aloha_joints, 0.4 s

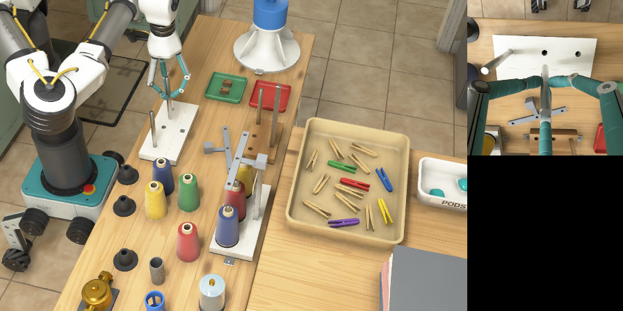R joints 65 45 -79 133 71 -97 26, 422 -114 152, 1 0 -100, 51 86 1, 7, tips 0 -10 200, 8 6 199, -8 6 199. Torso joints 462. Base. Camera 778 -1217 1214, -10 65 -75, 98 19 3
[1.129, 0.792, -1.372, 2.322, 1.244, -1.690, 0.446, 0.04, 0.000, -0.010, 0.200, 0.008, 0.006, 0.199, -0.008, 0.006, 0.199, 0.462, 0.000, 0.000, 0.000]

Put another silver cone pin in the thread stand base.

[1.089, 0.810, -1.424, 2.348, 1.186, -1.654, 0.501, 0.00, 0.000, 0.002, 0.195, -0.002, -0.002, 0.194, 0.003, -0.001, 0.194, 0.463, 0.000, 0.000, 0.000]
